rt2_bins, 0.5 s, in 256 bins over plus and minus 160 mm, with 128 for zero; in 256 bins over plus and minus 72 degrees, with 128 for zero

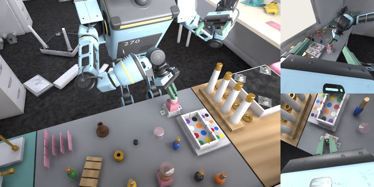R 506 20 119, 47 30 -83, 53 -85 0, 14. L 376 236 325, 52 -82 -27, -84 -42 -34, 110. Base. Camera 951 -308 737, -62 22 -75, 35 94 -2

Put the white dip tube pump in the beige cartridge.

0 128 128 121 128 128 128 255 128 128 128 128 128 128 0 128 128 128
